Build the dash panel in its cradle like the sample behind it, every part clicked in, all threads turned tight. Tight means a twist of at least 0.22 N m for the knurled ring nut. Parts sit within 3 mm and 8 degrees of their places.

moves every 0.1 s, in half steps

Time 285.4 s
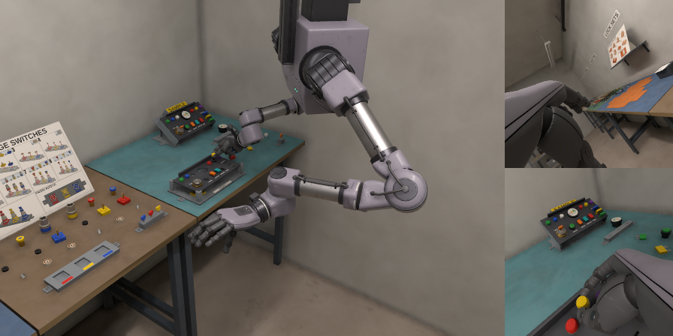C530 R470726673426567492501513599005t514532624i522560626m505545563r488543555l472540550e574662685 L479689482444577469567564537096t515512623i526395624m505394625r484394622l460398603e596644473

R502506501500502500500
hold
R500500500
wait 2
R499500502
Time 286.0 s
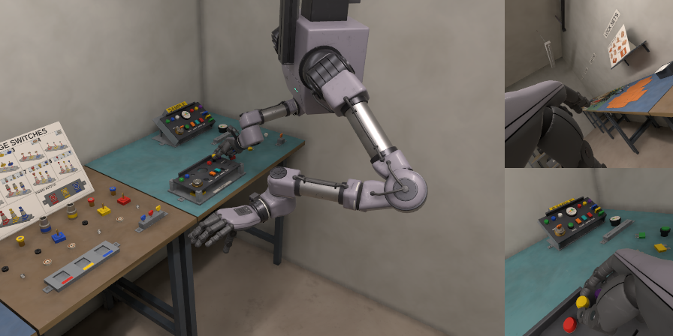C530 R470727673426567492502513599005t514532624i522560626m505545563r488543555l472540550e574662684 L479689482444577469567564537096t515512623i526395624m505394625r484394622l460398603e596644473

hold
hold
hold
R500502500496500498500
R500506500493500497500
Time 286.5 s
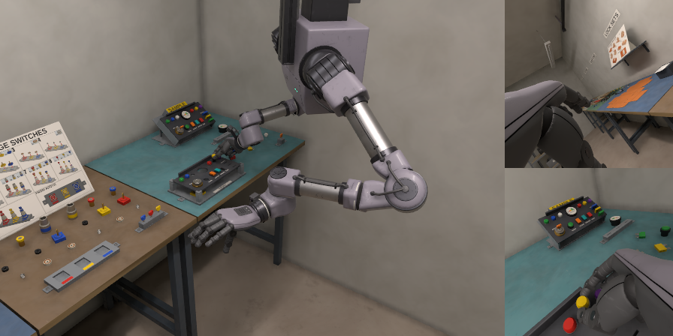C530 R470727673426567492502514599005t514532624i522560626m505545563r488543555l472540550e573662685 L479689482444577469567564537096t515512623i526395624m505394625r484394622l460398603e596644473

R500508500t504513496i499486495
R500510500
R500510500498500499500
R500506500
